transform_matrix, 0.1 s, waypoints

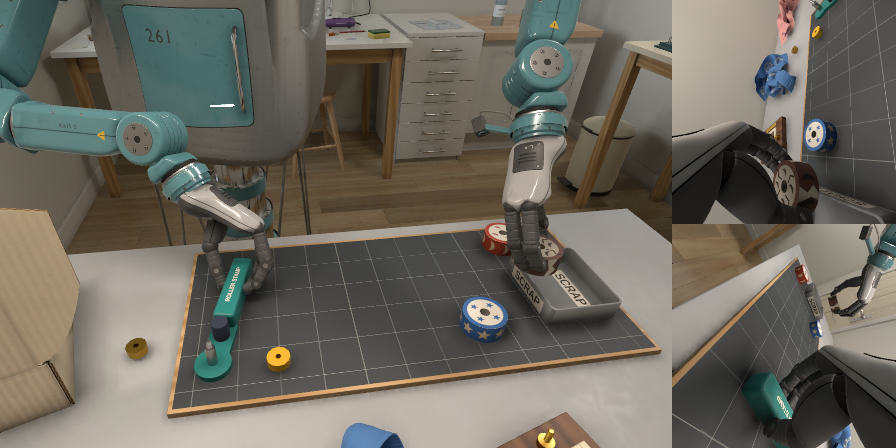R 405 144 31, 44 4 -90, -8 100 1, 21, tips 14 28 124, 21 64 125, 3 65 124. L 360 538 102, 16 38 -91, -93 37 -1, 48, tips 15 -14 124, 24 -77 125, 6 -77 125. Base. Camera 837 342 451, -81 -11 -58, -14 99 1
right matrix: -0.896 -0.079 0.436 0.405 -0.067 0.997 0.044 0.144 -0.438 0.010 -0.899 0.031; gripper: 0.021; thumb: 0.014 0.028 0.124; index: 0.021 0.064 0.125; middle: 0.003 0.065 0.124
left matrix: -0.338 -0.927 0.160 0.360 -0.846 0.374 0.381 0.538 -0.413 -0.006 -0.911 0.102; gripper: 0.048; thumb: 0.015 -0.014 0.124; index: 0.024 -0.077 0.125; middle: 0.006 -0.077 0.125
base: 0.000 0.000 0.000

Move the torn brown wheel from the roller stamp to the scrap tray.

right matrix: -0.903 -0.073 0.422 0.404 -0.064 0.997 0.036 0.140 -0.424 0.005 -0.906 0.016; gripper: 0.006; thumb: 0.021 0.071 0.101; index: 0.020 0.035 0.111; middle: 0.004 0.051 0.118
left matrix: -0.222 -0.970 0.095 0.337 -0.883 0.241 0.403 0.590 -0.414 0.006 -0.910 0.087; gripper: 0.033; thumb: 0.016 -0.031 0.122; index: 0.024 -0.070 0.124; middle: 0.006 -0.068 0.123
